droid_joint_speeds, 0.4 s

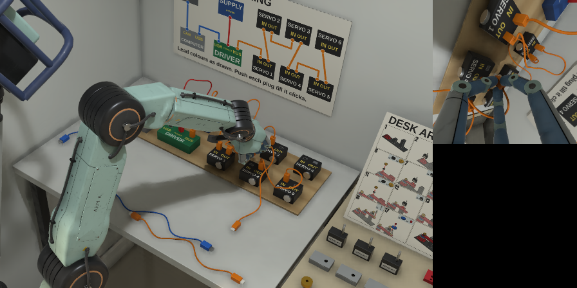R joints 19 2 105 42 30 -52, 568 -104 105, 62 8 -78, 78 3 62, 18, tips 0 -23 146, 11 -7 143, -12 -8 142. Torso joints 56. Base. Camera -564 -673 1152, 66 40 -64, 56 -83 5

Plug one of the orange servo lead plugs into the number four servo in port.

[0.00, 0.05, 0.06, 0.17, -0.08, -0.20, 0.78, 0.000, 0.000, 0.000, 0.000, 0.000, 0.000, 0.000, 0.000, 0.000, 0.000, 0.000, 0.000, 0.000]
